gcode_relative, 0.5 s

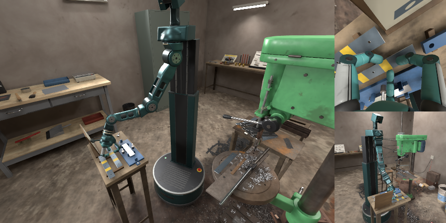R 497 -274 791, -3 -7 -100, -99 -10 3, 34, tips 0 -27 136, 20 11 135, -23 13 136. Base. Camera 981 446 1503, -77 -43 -47, -47 88 -4

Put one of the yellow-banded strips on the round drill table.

G91 G1 X-0.5 Y0.3 Z-0.4 A0.0 B0.0 C0.0 S15.0
M100 (thumb) 0.0 5.8 -1.1
M100 (index) -5.3 -2.6 -1.6
M100 (middle) 5.1 -3.6 -2.1
